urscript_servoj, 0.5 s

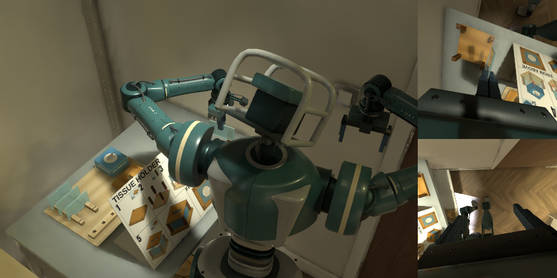R joints 114 56 -93 121 -70 97 -113, 361 -209 1132, 0 0 -100, 0 -100 0, 110. L joints 89 62 -94 110 88 -85 -49, 428 281 983, -1 -1 -100, -99 13 1, 2. Torso joints 446. Base. Camera -733 -196 2117, 66 30 -69, 39 -92 -3
servoj([1.9901, 0.9715, -1.6307, 2.1191, -1.2187, 1.6910, -1.9794]) # right
rq_move(0) # right
servoj([1.5453, 1.0763, -1.6378, 1.9141, 1.5392, -1.4886, -0.8636]) # left
rq_move(251) # left
set_torso([0.446])
set_base([0.000, 0.000, 0.0000])

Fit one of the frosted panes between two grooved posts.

servoj([1.9899, 0.9722, -1.6306, 2.1200, -1.2187, 1.6906, -1.9793]) # right
servoj([1.4087, 1.0145, -1.6851, 1.8623, 1.4216, -1.3495, -0.9392]) # left
rq_move(254) # left
set_base([0.000, 0.000, 0.0003])
